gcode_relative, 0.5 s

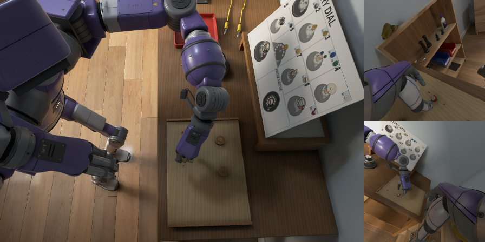R 311 -182 1202, 0 0 -100, 97 25 0, 96, tips 15 -12 123, 21 106 124, 4 106 125, -13 107 122. L 486 -18 932, -1 -1 -100, 18 98 -1, 25, tips 15 -19 124, 15 -75 125, 6 -43 74, -10 -40 66. Base. Camera 531 -255 1732, -10 39 -92, 95 30 2

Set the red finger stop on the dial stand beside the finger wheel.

T2 G91 G1 X0.0 Y-0.2 Z-0.3 A0.0 B0.0 C0.0 S17.3
T2 M100 (thumb) -0.2 -4.6 0.0
T2 M100 (index) -0.5 5.7 0.1
